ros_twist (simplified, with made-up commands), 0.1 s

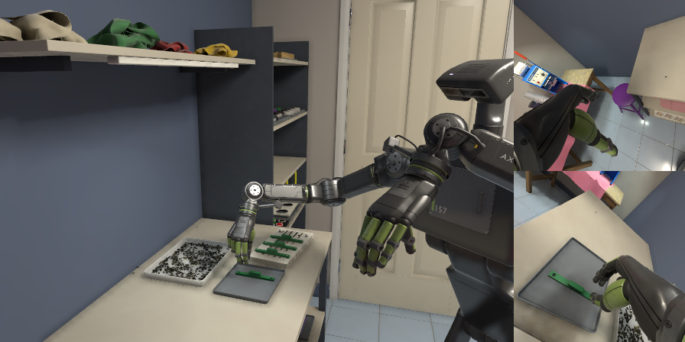R 441 -501 70, 0 0 -100, 75 66 0, 19, tips 15 30 124, 24 64 125, 7 64 125, -10 40 66, -21 39 60. L 489 133 362, 0 0 -100, -100 0 0, 96, tips 15 12 123, 21 -106 124, 4 -106 125, -13 -107 122, -28 -104 102. Base. Camera 970 567 662, -46 -85 -24, -88 48 -1

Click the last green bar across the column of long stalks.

right_twist: {linear: {x: -0.063, y: 0.054, z: -0.073}, angular: {x: 0.04, y: -0.02, z: 0.00}}
right_gripper: {position: 0.019}
right_thumb: {thumb_x: 0.000, thumb_y: 0.000, thumb_z: 0.000}
right_index: {index_x: 0.000, index_y: 0.000, index_z: 0.000}
right_middle: {middle_x: 0.000, middle_y: 0.000, middle_z: 0.000}
right_ring: {ring_x: 0.000, ring_y: 0.000, ring_z: 0.000}
right_little: {little_x: 0.000, little_y: 0.000, little_z: 0.000}
left_twist: {linear: {x: 0.000, y: 0.000, z: 0.000}, angular: {x: 0.00, y: 0.00, z: 0.00}}
left_gripper: {position: 0.096}
left_thumb: {thumb_x: 0.000, thumb_y: 0.000, thumb_z: 0.000}
left_index: {index_x: 0.000, index_y: 0.000, index_z: 0.000}
left_middle: {middle_x: 0.000, middle_y: 0.000, middle_z: 0.000}
left_ring: {ring_x: 0.000, ring_y: 0.000, ring_z: 0.000}
left_little: {little_x: 0.000, little_y: 0.000, little_z: 0.000}
cmd_vel: {linear: {x: 0.000, y: 0.000}, angular: {z: 0.00}}
